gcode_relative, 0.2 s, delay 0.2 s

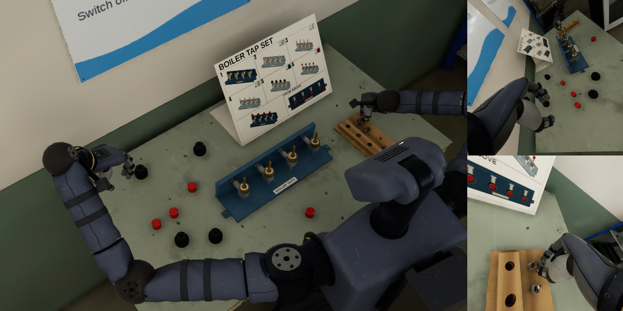R 554 -379 828, 0 0 -100, 92 -39 0, 4, tips 15 32 125, 16 59 127, 7 44 75, -10 40 66, -21 39 60. L 480 481 1093, 1 0 -100, -44 90 0, 35, tips 15 -22 124, 24 -72 125, 6 -72 126, -10 -40 66, -21 -39 59. Base. Camera -253 512 2139, 53 -25 -81, -43 -90 0

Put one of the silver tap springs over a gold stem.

T1 G91 G1 X0.2 Y-0.1 Z7.9 A0.0 B0.0 C0.0 S0.0
T1 M100 (thumb) 0.9 3.6 -1.9
T1 M100 (index) 0.9 -2.9 -2.0
T1 M100 (middle) 0.0 0.1 -1.0
T1 M100 (ring) 0.0 0.0 -1.0
T1 M100 (little) 1.0 0.2 -1.3
T2 G91 G1 X0.0 Y0.0 Z0.0 A0.0 B0.0 C0.0 S34.5
